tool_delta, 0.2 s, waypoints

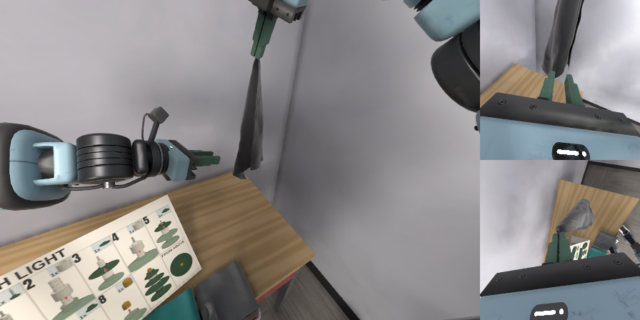R 40 0 432, -21 89 41, 78 41 -48, 2. L -73 227 342, 69 39 62, 67 -1 -74, 21. Base. Head -6 34. Camera 1451, 0 57 82, 100 0 0

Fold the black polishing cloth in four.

R516500486502501506499 L498520530491505504497 B500500500
